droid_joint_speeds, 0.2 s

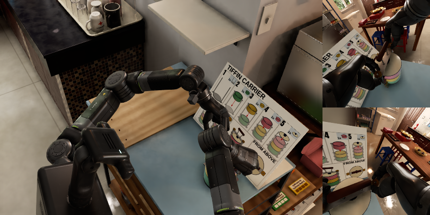R joints 134 22 -90 90 -104 96 -71, 609 -64 197, 18 23 -96, 78 -62 0, 17, tips 15 31 124, 24 61 125, 6 65 125, -10 41 57, -21 40 52. L joints 120 35 -74 81 105 -75 18, 592 80 196, -18 -23 -96, -79 62 0, 18, tips 16 -30 124, 24 -64 125, 5 -63 124, -10 -41 57, -21 -40 52. Torso joints 116. Base. Camera 111 -484 1088, 30 62 -73, 90 -43 1

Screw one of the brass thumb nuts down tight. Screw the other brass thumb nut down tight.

[0.10, -0.31, -0.20, -0.24, 0.11, 0.39, 0.72, 0.98, 0.000, 0.000, 0.000, 0.000, 0.000, 0.000, 0.000, 0.000, 0.000, -0.004, 0.005, -0.005, 0.000, 0.000, 0.000, -0.23, -0.24, 0.34, -0.52, 0.27, -0.42, -1.02, 0.97, 0.000, 0.000, 0.000, 0.000, 0.000, 0.000, 0.000, 0.000, 0.000, -0.002, -0.004, -0.005, -0.001, -0.003, -0.006, 0.004, 0.000, 0.000, 0.00]
